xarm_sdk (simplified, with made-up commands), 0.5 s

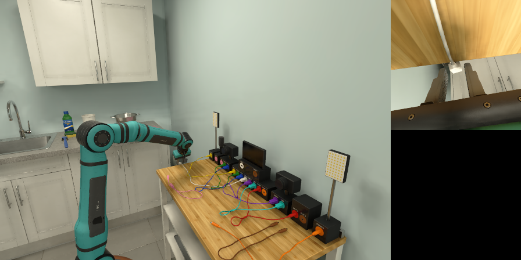R 704 227 875, 15 51 -85, -98 18 -6, 30. Camera -49 -910 1482, 60 76 -27, 78 -62 -3
arm.set_servo_cartesian([704.2, 227.1, 875.0, -175.8, 31.9, -98.4])
arm.set_gripper_position(229)

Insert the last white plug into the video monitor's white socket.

arm.set_servo_cartesian([703.8, 226.9, 872.6, -175.8, 32.4, -98.4])
arm.set_gripper_position(203)
